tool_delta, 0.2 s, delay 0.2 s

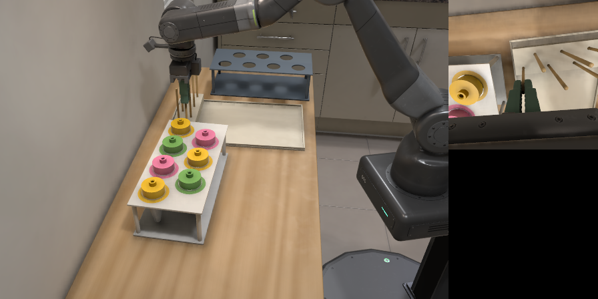R -110 601 1042, 0 100 0, 14 0 99, 4. Base. Camera 737, 0 60 80, 100 1 0

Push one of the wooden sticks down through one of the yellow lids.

R500497454500500500496
